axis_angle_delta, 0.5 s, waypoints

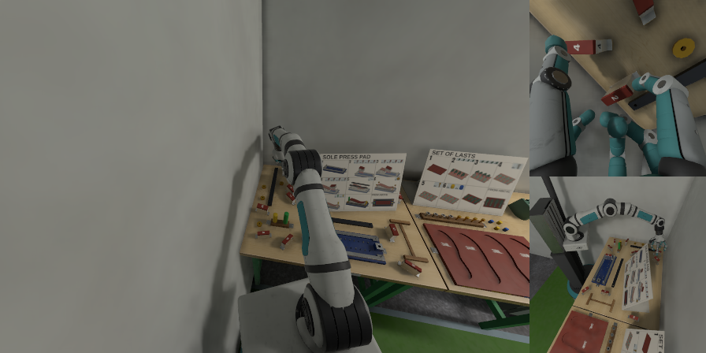R 823 -137 880, 20 -27 -94, 53 84 -13, 80, tips 0 -107 138, 45 -14 147, -9 -12 117, 13 -18 91, -45 -15 147. Base. Camera 23 168 1574, 70 -16 -69, -23 -97 0

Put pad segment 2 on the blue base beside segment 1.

position: 0.2 -0.2 -2.5; rotation: -0.13 -0.99 0.04 0.2; gripper: 8.1; thumb: 0.0 0.0 0.0; index: 0.0 -0.1 0.0; middle: -0.1 -0.2 -0.4; ring: 0.0 0.1 0.4; little: 0.0 0.0 0.0
base: 0.0 0.0 0.0
